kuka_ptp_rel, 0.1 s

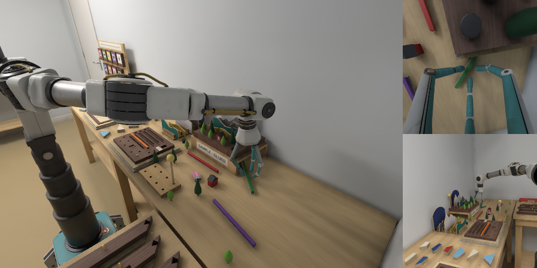R joints 100 69 -115 55 -81 71 -155, 569 -640 38, 9 -8 -99, 76 -63 12, 29, tips 0 -21 199, 18 11 200, -17 10 199. Torso joints 385. Base. Camera 31 -996 554, 56 67 -48, 76 -65 -2

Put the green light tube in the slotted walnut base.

PTP_REL {A1 -0.38, A2 -0.25, A3 0.02, A4 -0.17, A5 0.16, A6 -0.30, A7 0.07}
GRIP(28.8)
